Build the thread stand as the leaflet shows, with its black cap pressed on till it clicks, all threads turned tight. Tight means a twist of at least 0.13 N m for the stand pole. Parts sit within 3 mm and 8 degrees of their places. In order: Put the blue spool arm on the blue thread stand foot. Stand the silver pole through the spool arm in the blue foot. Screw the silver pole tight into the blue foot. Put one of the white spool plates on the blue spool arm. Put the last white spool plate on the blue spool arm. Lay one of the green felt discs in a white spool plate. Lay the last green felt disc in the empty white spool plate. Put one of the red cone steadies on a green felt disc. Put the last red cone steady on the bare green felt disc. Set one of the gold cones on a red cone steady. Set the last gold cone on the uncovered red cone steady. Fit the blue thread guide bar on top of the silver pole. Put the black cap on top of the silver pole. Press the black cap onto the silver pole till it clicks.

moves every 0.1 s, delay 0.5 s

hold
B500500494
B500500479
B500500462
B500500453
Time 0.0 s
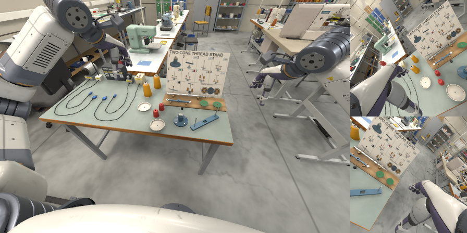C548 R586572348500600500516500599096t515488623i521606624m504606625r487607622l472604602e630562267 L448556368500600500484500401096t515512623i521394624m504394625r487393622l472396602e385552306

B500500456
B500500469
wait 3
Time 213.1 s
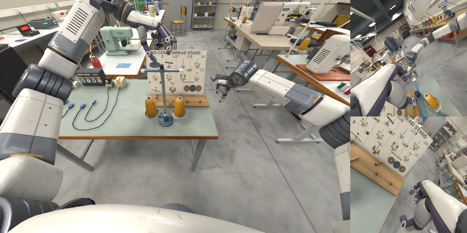C548 R563602381500600500501500600042t515508617i515586618m506544574r491541566l478539559e613558290 L487540367532594490405532501050t513486625i525420624m505420624r490459564l478461560e408548322

Lt548465489i501465493m500473502r499497525l500501510
Lt550444472i502448479m499450494r495463552l494485537
Lt525434457i502454473m498441477r492410538l483444541
Lt492442459i501476482m498458477r494406506l480423516
Lt486467475i501490490l484437489
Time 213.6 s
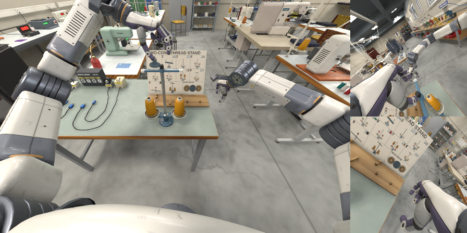C548 R563602381500600500502500600042t515508617i515586618m506544574r491541566l478539559e613558290 L487540367533594490406533501050t517485625i524419625m506420625r490460566l479461560e408548322

Lt491489492i499499499l496472484
Lt498505505i495516515m499515511r500501501l500492492
Lt495519513i490549529m499560521r501534516l503513508
Lt485532513i492577525m501596495r505581504l510553513
Lt473541504i496568510m502583459r507587467l517576487
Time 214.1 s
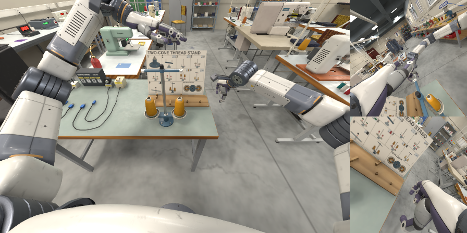C548 R563602381500600500501500600042t515508617i515586618m506544574r491541566l478539559e613558290 L487540367533594490406533501031t562400575i527359599m505349605r483365606l459388595e408548322

Lt470538493i501544498m501543455r505556447l514559462
Lt480525494i501517497l512524461
Lt489513495i500504499m501502493
Lt494502496i500503499m500500494r500500496l501500494
L499503500t497501498i500502499
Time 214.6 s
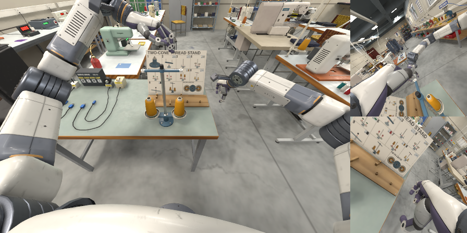C548 R563602381500600500501500600042t515508617i515586618m506544574r491541566l478539559e613558290 L487540367533594490406533501000t548423589i517421629m505433615r486426616l465419604e408548322

L498511500t498501499i500502499
L497516500
L497515500i500501500
L499511500i500502500
L500509500i500500501
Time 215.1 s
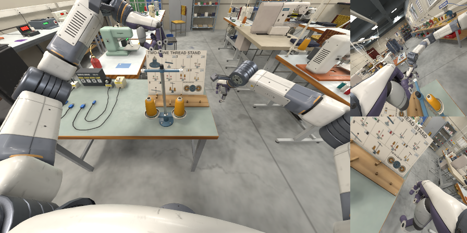C548 R563602381500600500501500600042t515508617i515586618m506544574r491541566l478539559e613558290 L487540367533594490406533501000t522454580i517452625m506456575r490460566l478462560e407548322

L500509500
L500508500e495501497
L500509500e496500498
L501509501e499503499
hold
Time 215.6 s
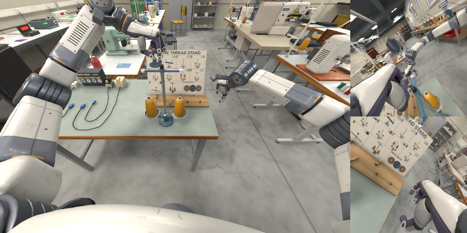C548 R563602381500600500501500600042t515508617i515586618m506544574r491541566l478539559e613558290 L486547367533594490406533501000t521455580i517453624m506456574r490460566l478461560e405553321

Li500499500
hold
L501507501i499498501
L501502501
L502499501
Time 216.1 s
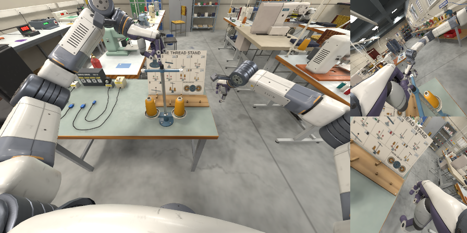C548 R563603381500600500501500600042t515508617i515586618m506544574r491541566l478539559e613559290 L486548368534593491406534501000t521456580i517453624m506456574r490460566l478461560e404553321

L504499501
L505500501i500499500
L503503500
L501506500i500499500
L500509500i499496501
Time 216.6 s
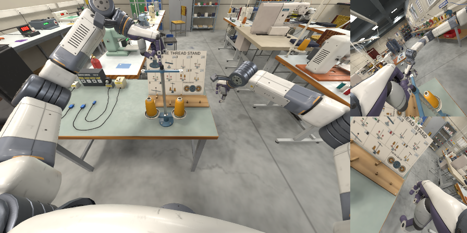C548 R563603381500600500502500600042t515508617i515586618m506544574r491541566l478539559e613559290 L486548367533594490406534501000t521456580i517452624m506456574r490460566l478461560e405552321

L500512501i499496501
L500514501i500502500
L500516501i500504499
L500517502
L500518503i501506498
